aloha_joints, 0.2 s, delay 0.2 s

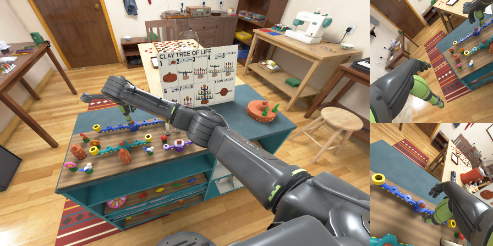R joints 73 -7 -62 54 26 -83 56, 633 65 98, 0 -2 -100, 100 -8 0, 58, tips 15 10 125, 24 83 125, 6 83 125, -10 40 66, -21 39 60. L joints 114 93 -83 123 87 -84 30, 377 399 265, 1 0 -100, -100 0 -1, 96, tips 15 12 123, 21 -106 124, 4 -106 125, -13 -107 122, -28 -104 102. Torso joints 345. Base. Camera 99 -20 536, 67 -21 -71, -30 -95 0
[1.983, 1.627, -1.444, 2.142, 1.515, -1.466, 0.515, 1.00, 0.015, 0.012, 0.123, 0.021, -0.106, 0.124, 0.004, -0.106, 0.125, -0.013, -0.107, 0.122, -0.028, -0.104, 0.102, 1.270, -0.126, -1.074, 0.948, 0.456, -1.448, 0.975, 0.61, 0.015, 0.010, 0.125, 0.024, 0.083, 0.125, 0.006, 0.083, 0.125, -0.010, 0.040, 0.066, -0.021, 0.039, 0.060, 0.345, 0.000, 0.000, 0.000]

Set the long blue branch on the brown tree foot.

[1.982, 1.628, -1.445, 2.141, 1.515, -1.465, 0.515, 1.00, 0.015, 0.012, 0.123, 0.021, -0.106, 0.124, 0.004, -0.106, 0.125, -0.013, -0.107, 0.122, -0.028, -0.104, 0.102, 1.273, -0.127, -1.105, 0.932, 0.476, -1.420, 0.994, 0.60, 0.015, 0.010, 0.125, 0.024, 0.083, 0.125, 0.006, 0.083, 0.125, -0.010, 0.040, 0.065, -0.022, 0.039, 0.059, 0.345, 0.000, 0.000, 0.000]
